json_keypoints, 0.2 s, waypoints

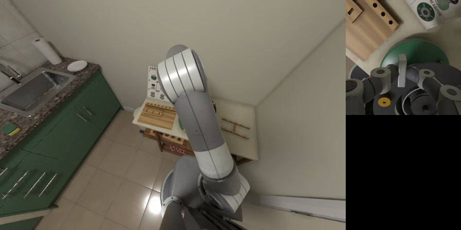R 598 247 1078, 5 -4 -100, 68 -73 6, 6, tips 0 -18 175, 30 96 176, 0 11 177, -30 99 175. Base. Camera 8 173 1708, 53 12 -84, 23 -97 0
{"arm": {"points": [592.5, 251.5, 1198.3, 589.4, 256.4, 1077.7, 607.3, 237.3, 1079.3], "thumb": [0.0, -18.0, 174.9], "index": [30.3, 96.4, 175.6], "middle": [0.0, 11.5, 177.3], "ring": [-30.3, 99.3, 174.8]}, "base": [0.0, 0.0, 0.000]}

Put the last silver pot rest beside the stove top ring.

{"arm": {"points": [598.5, 208.8, 1209.5, 597.5, 210.4, 1089.1, 612.7, 197.5, 1090.4], "thumb": [0.0, -5.8, 170.1], "index": [30.3, 95.5, 176.0], "middle": [0.0, -7.8, 168.6], "ring": [-30.3, 98.0, 174.9]}}
